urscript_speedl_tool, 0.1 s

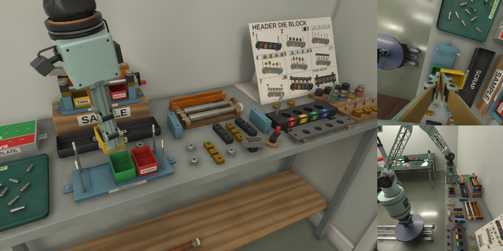R -162 351 466, 9 99 7, -53 -1 85, 1. Base. Camera 472, 2 56 83, 100 -3 0

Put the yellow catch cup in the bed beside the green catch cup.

speedl(in_tool([0.128, -0.079, 0.058, 0.07, 0.00, 0.37]), a=5)
rq_move(255)
set_base([0.000, 0.000, 0.00])
